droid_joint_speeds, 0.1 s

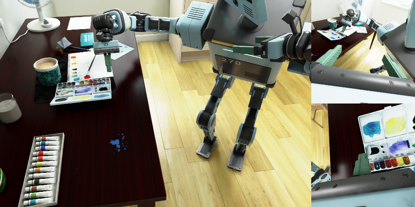R joints 13 81 46 102 -74 79 -32, 494 -505 836, 47 39 -80, 63 -78 0, 0. L joints 125 31 -43 92 -44 80 -38, 469 49 1081, -33 -88 -33, -93 37 -6, 110. Torso joints 198. Camera 1241 142 1452, -67 -37 -65, -48 88 0

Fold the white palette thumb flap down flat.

[-0.11, 0.12, -0.32, 0.09, -0.01, -0.47, 0.04, 1.00, 0.00, 0.00, 0.00, 0.01, 0.00, 0.00, 0.01, 0.00, 0.000]
